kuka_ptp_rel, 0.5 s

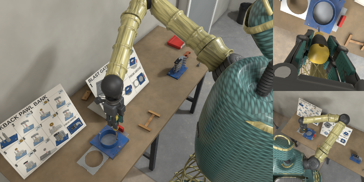R joints 114 39 65 129 -82 -72 -71, 548 -72 1143, 1 0 -100, -42 -91 -1, 31. Torso joints 815. Base. Camera 377 542 2028, 8 -67 -74, -99 -12 0

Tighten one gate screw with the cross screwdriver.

PTP_REL {A1 -2.03, A2 -0.71, A3 -1.93, A4 0.72, A5 -3.16, A6 1.88, A7 6.31}
GRIP(9.9)
